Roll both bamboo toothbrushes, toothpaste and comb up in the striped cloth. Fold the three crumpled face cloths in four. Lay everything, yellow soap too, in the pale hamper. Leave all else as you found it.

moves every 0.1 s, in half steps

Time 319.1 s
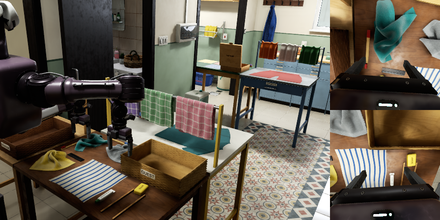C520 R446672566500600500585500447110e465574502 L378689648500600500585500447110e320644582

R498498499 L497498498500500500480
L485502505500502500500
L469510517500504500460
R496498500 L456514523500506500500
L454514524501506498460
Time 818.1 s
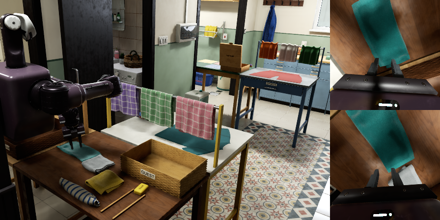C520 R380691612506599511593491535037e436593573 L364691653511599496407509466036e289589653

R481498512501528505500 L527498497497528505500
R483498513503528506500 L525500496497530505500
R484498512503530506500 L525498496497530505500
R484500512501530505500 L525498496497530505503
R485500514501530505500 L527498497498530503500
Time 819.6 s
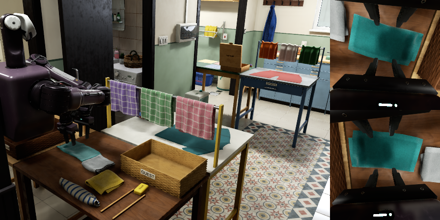C520 R368693627506599511585501448040e422606578 L381693649494599489415501553041e321586654

R497506510500522500500e479562488 L513504486500530500500
R501504503500508500500 L508502491500518500500
hold
hold
hold
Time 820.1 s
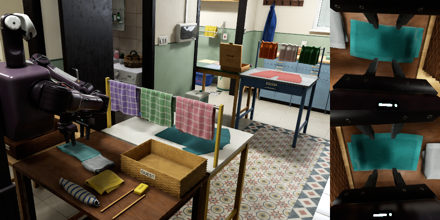C520 R368694628507599510582501442043e420614577 L383694648493599490422501562041e325586653

hold
hold
R493518496501500498500 L494518494
R486538496 L487540490
R481546496499498497500 L485548489501500503500
R484544495500498496500 L486544492
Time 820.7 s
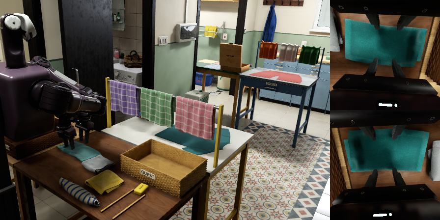C520 R366701628508599510582499443043e416617577 L381701647492599490422500562041e325590653

R490532497 L492532493
R498520496 L499520495500500500500
R502514497 L500514496
R502514497 L500512496
L501506498
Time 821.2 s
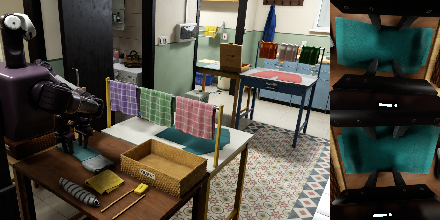C520 R365708628509599511582498443043e413620576 L380708646491599490422499562041e327594653

R499500497502500501497
R499498497502500501508 L499498497
hold
hold
hold
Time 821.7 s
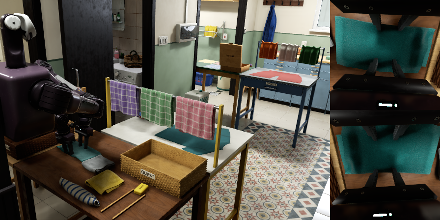C520 R364708628509599511582499443041e414620576 L380708646491599490422500562041e327594653

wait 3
R501500498 L499500497
R501502498 L499502497
L499504497
R499502497
R501502498 L499502497
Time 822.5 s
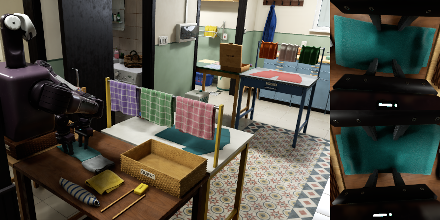C520 R364709628509599511582499443041e414620576 L380709646491599490422500562041e327594653

R501502498 L499502497
R501504498 L499504497
R501506498
R501506498500500500496 L499504497500500500497
hold
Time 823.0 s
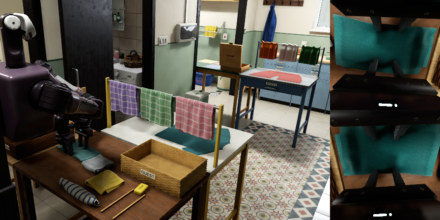C520 R365710628509599511582499443041e413620576 L380709646492599490422500562041e327594653

hold
R501504498 L498504496
R501506498 L498506496
hold
R502506497500500500495 L498504496500500500494
hold
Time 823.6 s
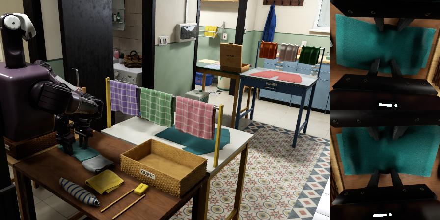C520 R364710628509599511582499443033e413620576 L380709646492599490422500562032e327594653

L497506498499500502500
hold
R502504497499500502494 L497506498500500500495
R502506497
hold
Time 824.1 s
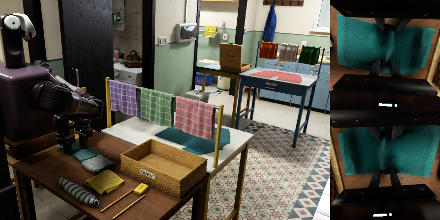C520 R364710628508599511582499443027e413621576 L380709646492599490422500562028e326595653

hold
R502506497498502499496 L499506497501500503495
hold
R502504497500500500500
L497504498
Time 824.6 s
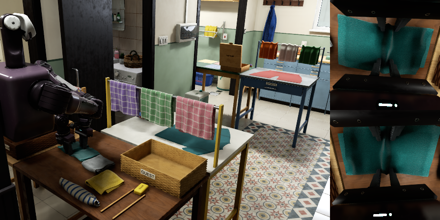C520 R365710628509599511582499443023e413620576 L380709646491599490422499562023e327595653

R502506497500500500494 L497504498500500500495
hold
hold
hold
R502506497499500502495 L499506497500500500494
hold
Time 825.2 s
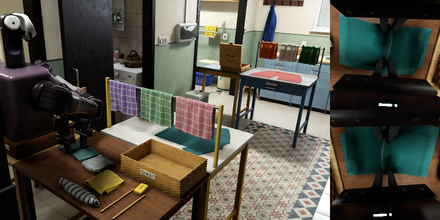C520 R365710628509599511582499443014e413620576 L380709646492599490422500562014e327594653

hold
hold
R500506496500500500496 L499504497499500502495
hold
hold
hold
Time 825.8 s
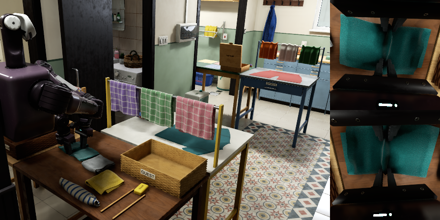C520 R365710628509599511582499443011e413621576 L380709646491599490422499562011e327594653

R499506497500500500496 L498506496500500500497
L498506496500500500497
L499504497500500500497
R500504496
R500504496499500502497 L499506497500500500497
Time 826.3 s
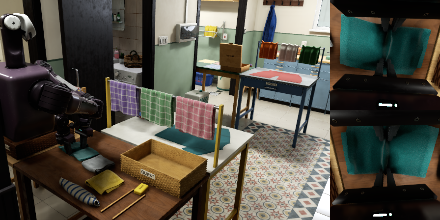C520 R365710628509599511582499443008e413620576 L380709646491599490422499562009e327594653

hold
R499506497500502500497
hold
hold
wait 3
R503484495499498502500 L496486500498494499500
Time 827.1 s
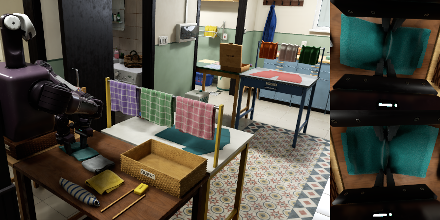C520 R365710628509599511582499443007e413621576 L380709646491599490422499562009e327594653

R504462493498496503500 L495466501498490499500
R504452493 L496456502500488500497
R505450491501496503500 L496452500500488500500
R506454490502490501500 L494454499500486500500
R505458491500486500500e517468507 L493458500500484500500
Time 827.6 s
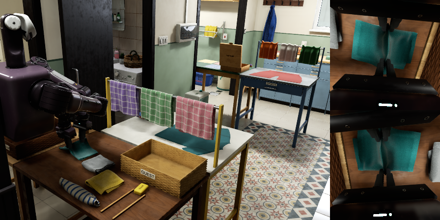C520 R366700627507599511584500446007e419617576 L378699647493599488416500555008e321589654

R504460493498484499500e514454513 L493460500500484500500
R506460494498484499500e515452511 L493460500500484500500
R505460491500484500500e517454507 L493460500500482500500
R505462491500482500500e518450506 L492462498499482502500
R503468488500478500500e513452505 L488468493500478500500
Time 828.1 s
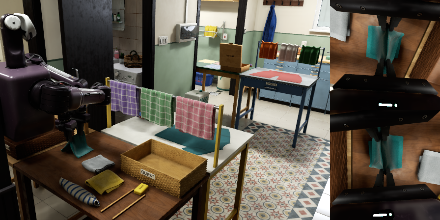C520 R367688626505599512592500461007e423604578 L376688647495599487408501539008e314584655

R501472482500474500500e515456502 L482474487500474500500
R500476479500472500500e517460498 L477476484500472500500
R499476478500472500500e513466498 L477474484500470500500
R500476479500472500500e517474494 L477474484500470500500
R502476480500472500500e515472495 L479476485502472501500
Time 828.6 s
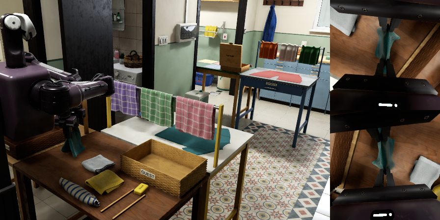C520 R367681621502599513599500486007e428593578 L370681644499599486401501513008e303583655

R500476479499470502500e511460497 L479476485502472501500
R499476478500470500500 L478478482499472502500
R497484477500472500500 L475486479499472502500
R494494478498472499500 L475494476500470500500
R496498479498472499500 L473498475500470500500
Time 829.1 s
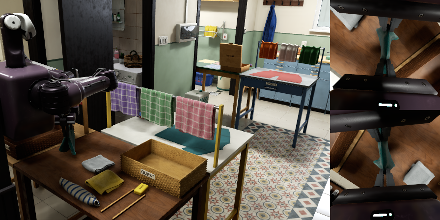C520 R367676616498599513599500514007e431586577 L364676639502599486401500486008e293583654

R496498479500472500500 L472498472500472500500
R496498479500472500500 L474498473500472500500
R496498479500472500500e510490494 L475498472500472500500
R496498479500472500500e510488494 L473498471500472500500
R496496479500470500500e507490495 L472496472500472500500
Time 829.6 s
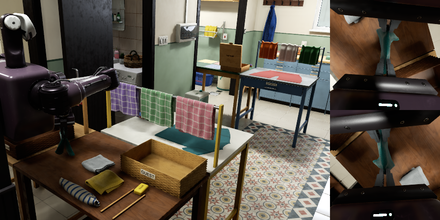C520 R366676611495599512592500540006e433584575 L356676632506599487408501461008e283585651

R494496478500470500500 L474496473502470501500
R496498479500474500500 L476498474502472501500e476498490
R499498486500484500500 L486498485500484500500
hold
hold
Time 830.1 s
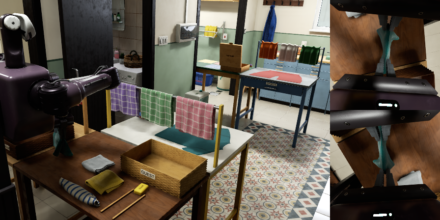C520 R364675608492599511583500556006e434583574 L351675627509599488417501444007e277585649

L500500500
hold
hold
hold
hold
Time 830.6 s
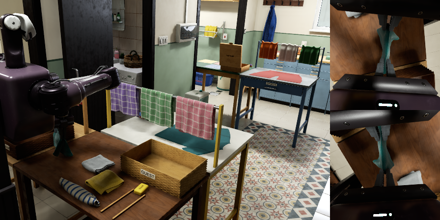C520 R365676608492599511583500556006e434583574 L351676627509599488417501444007e277585649

hold
hold
hold
hold
hold
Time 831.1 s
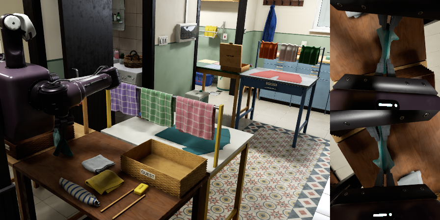C520 R365676608492599511583500556006e434583574 L351676627509599488417501444007e277585649

hold
hold
hold
hold
hold
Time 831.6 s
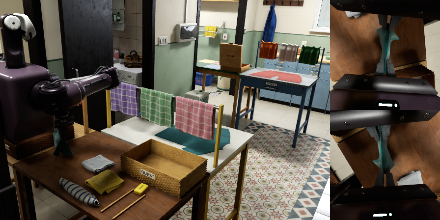C520 R365676608492599511583500556006e434583574 L351676627509599488417501444007e277585649

hold
R508508502 L509508505501500503500
R516518509499500502500 L519518511500500504500
R523524511 L522522513
R525522512501500503500 L522522513499500502500
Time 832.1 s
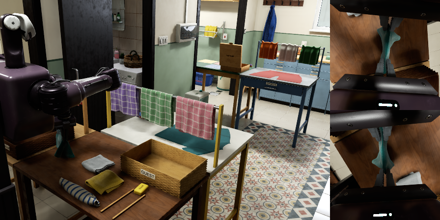C520 R367679610492599510583501556006e436585574 L354679630507599488417499445007e282586651

R524514514501500503500 L526514515498500503500
R529508514499500502500 L528508516
R532506516499500502500 L529506517501500503500
R531506518498500503500 L531506518500500504500
R531506518498500503500 L531506518
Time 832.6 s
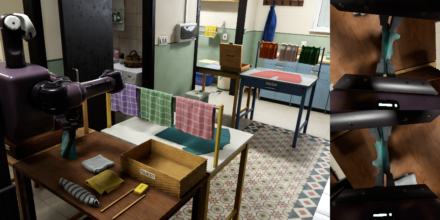C520 R375682615489599509583504556006e440587571 L362682635504599486417495445007e292587654

R532508516498500503500 L531506518498498503500
R530508515 L529506517
R529506517499500502500e505500496 L528506519499500502500
R528508516498500503500e506498497 L525508517498500503500
R525510512497500505500 L524510514497500505500
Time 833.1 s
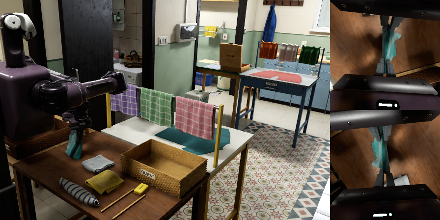C520 R384685621486599507583507555006e443587569 L370685641501599484417492445007e302587655

R523512511497500505500 L523512511497500505500
R523512511497500505500 L522512513499500506500
R523512511497500505500 L521512512499500506500
R523510511497500505500 L522510513497500505500
R521510512497498505500 L522512513497498505500
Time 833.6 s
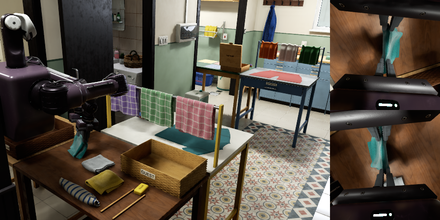C520 R390688625481598504583513555006e444590568 L377688645496598481417486445007e312589655

R521514512497498505500 L521514512497498505500
R523518511497500505500 L521516512497500505500
R523520511497500505500 L522520513497500505500
R522522510497500505500 L521524512497500505500
R522524510496500507500 L521524512498500508500
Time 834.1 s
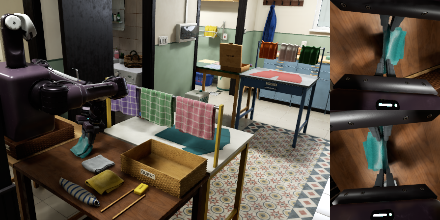C520 R396694629477597501581519555006e443593568 L383694649492597477418480446007e324593654

R522524510496500507500 L521522512498500508500
R522524510496500507500 L519522511496500507500
R518522508495500504500 L516522509497500505500
R515518506495500504500 L514518508497500505500
R513516505497500505500 L512518507497500505500
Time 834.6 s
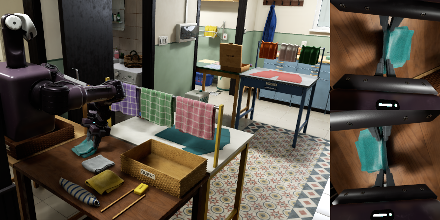C520 R402701633471596497580526554006e439598571 L389701653486595474420473447007e337598649

R513518505497500505500 L513518505497500505500
R514518504497500505500 L510518506499500506500
R513518505497500505500 L510518506499500506500
R517520507496500507500 L512522507496500507500e576534440
R518520508496500507500 L514522508496500507500e588548420
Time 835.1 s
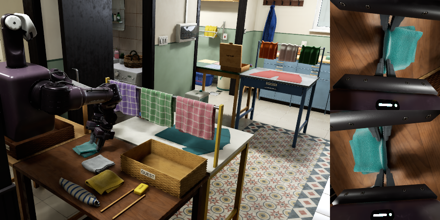C520 R405706636466594494578532553007e434603573 L392707655480593470422467448007e351604639

R514514504 L515508506e563540435
L507500500e524518470
Le507508492
R499502497498500499500 L495502497
hold
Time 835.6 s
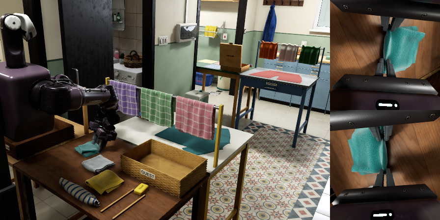C520 R407708637464593493578534552007e431604575 L395708657479593470422465448007e359608631

hold
hold
R495488493502500497500 L486494492502498497500e467482536
R492474491504502493500 L483478490506500494500
R490466490506502490500 L483464490508500491500
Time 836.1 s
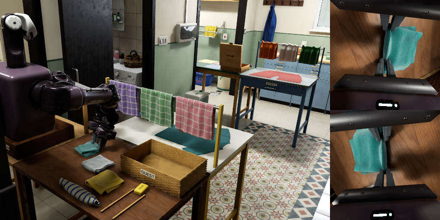C520 R407706636466594494579532552006e434602573 L394706656481594471421468447007e352604639

R486460487509500489500 L484458488507500488500
R485456486509498489500e525464489 L482454487508500486500
R483456485508498491500 L480454486509496489500
R483456485506496490500 L479454485508494491500
R483456485505496491500 L479454485506496490500
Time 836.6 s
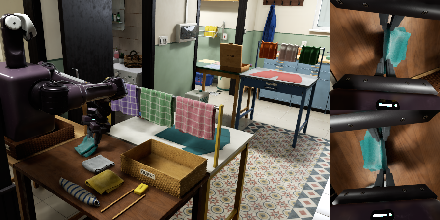C520 R402694633476597501581519556006e442593569 L389695653491597478420480444007e330595652

R483458485507496492500 L479456485507496488500
R484458484508494491500 L480456483508496491500
R484458484506494490500 L480456483508494491500
R485458486505494491500 L479456485507494492500
R486458487505494491500 L480456486507494492500
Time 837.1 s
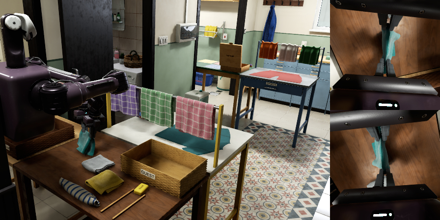C520 R398683630484599506579509560006e444585567 L383683649502599484421491439007e312589655

R488456488507494492500e498468499 L482458487506492494500e462476501
R488464488506494494500 L486464487503494495500e472482500
R495482493502496497500 L493480492502498497500
R500494496
hold
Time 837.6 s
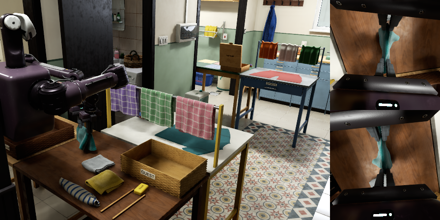C520 R395676629489599509577503564006e444580567 L380676647506599487423497436007e305586656

hold
R500498496 L499496497
R500488496e499490502 L498486496e503488499
R500472496e499476502 L499470497e504474500
R500458496e499462502 L499458497e504460500
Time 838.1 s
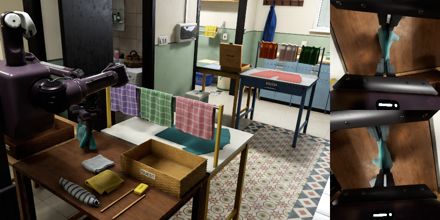C520 R395673629488599509577503564006e445577567 L380673647506599487423496436007e305583656

R500450496e499454502 L499450497e504454500
R502442497e498450499 L499442497e503450502
R501452498e499458502 L499452497e503458499
R499456497e499460502 L499458497e504462500
R499456497e499458502 L500456500e504458500
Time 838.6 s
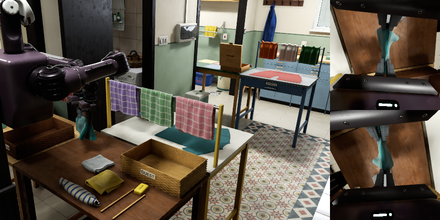C520 R395659629488599509577503564006e445564566 L380659647506599487423496436007e305571656

R502456497e499458502 L501456498e504458500
R500458496e499460502 L499458497e504458500
R500460496e498462503 L499462497e504460500
R500470496e498466503 L499470497e506466501
Re498482503 Le504480500
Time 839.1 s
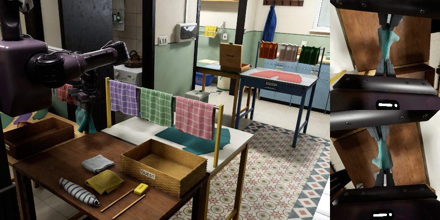C520 R395649629488599509577503564006e445553567 L380649647506599487423496436007e305559656

hold
hold
R502494497
hold
L500496496
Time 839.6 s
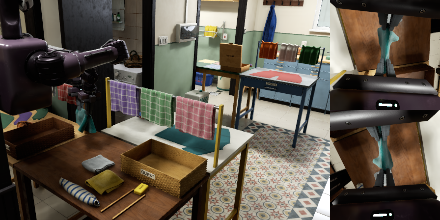C520 R395648629488599509577503564006e444552567 L380649647506599487423496436007e305558656

R517498487500496500500 L515496486503496499500
R538496478501492498500 L533496475503492499500
R550496474501492498500 L544496468503490499500
R551496472501490498500 L547494467501490498500
R548496473501490498500 L542496467501490498500
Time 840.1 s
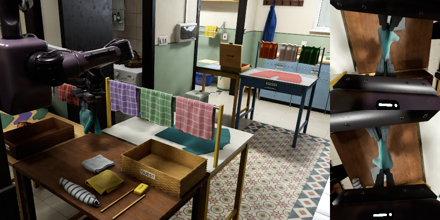C520 R404648625489599508574503567006e451551560 L387648642507599488427498432007e313559655

R546496473501490498500 L540496470503490499500
R546496473501490498500e523488469 L540496470503490499500
R547496474501490498500e520486470 L541496469501490498500
R547496474501490498500e521490468 L541496469501490498500
R547496474501490498500e518492469 L543494470501490498500e548492489
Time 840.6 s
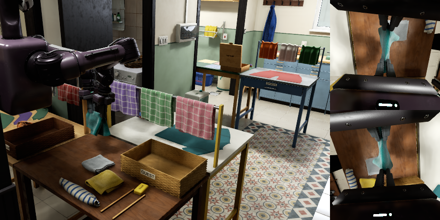C520 R418648618489599508566501575006e457548551 L401648633510599490434499425007e324561654

R547496474501490498500 L541496469501490498500e546482488
R546496473501492498500 L540496470501492498500e545486487
R529496482501494498500 L525496480503494499500
hold
R498498499 L497498501
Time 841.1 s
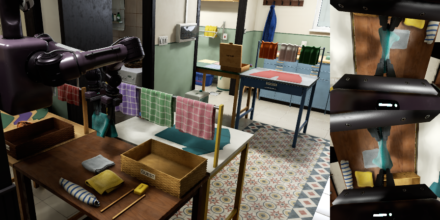C520 R428647613489599509562500579006e461546544 L410647627511599492438501421007e333558651

R495498501500500500500
hold
hold
hold
L497498498
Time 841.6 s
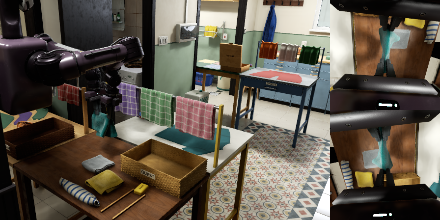C520 R428647613489599509562500579006e461546544 L409647628511599492438501421007e333558651

R499498497 L496498500
hold
hold
hold
L498498499500498500500 B500496500
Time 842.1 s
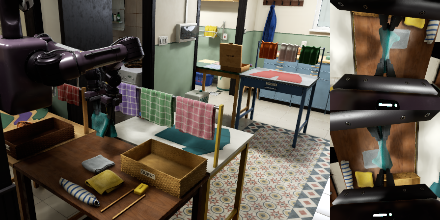C520 R428647613489599509562500579006e461546544 L409647628511599492438501421007e333558651

B500488500
B501477500
B501467500
B501458500
B501452500
